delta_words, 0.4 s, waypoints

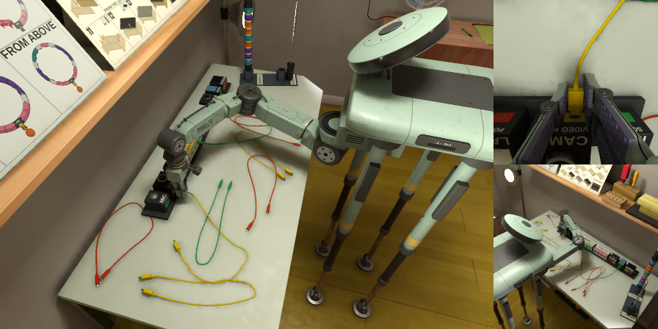R -242 929 729, 0 100 -1, -23 -1 -97, 18. Base. Camera 984, 0 73 68, 100 1 0

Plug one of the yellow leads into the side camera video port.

R left 9 away 3 close 18 B500500500
